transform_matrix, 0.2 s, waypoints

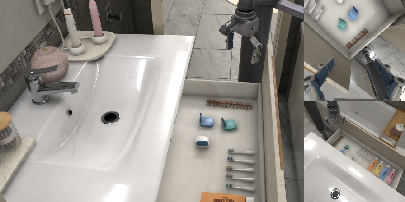R 297 211 217, 0 0 -100, 0 -100 0, 106. Camera 1051 925 875, -37 -68 -64, -84 54 -9
matrix: 1.000 0.001 0.001 0.297 0.001 -1.000 0.002 0.211 0.001 -0.002 -1.000 0.217; gripper: 0.106

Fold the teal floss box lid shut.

gripper: 0.097
